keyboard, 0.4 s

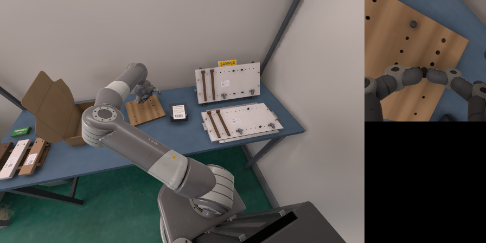R -248 667 711, -6 95 31, 68 -19 71, 5, tips 0 -16 157, 30 97 176, 0 12 159, -30 95 176. Base. Head -23 53. Camera 746, 0 79 61, 100 0 0

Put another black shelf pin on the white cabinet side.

> d71 r25 s18 i12 e4 j9 x5
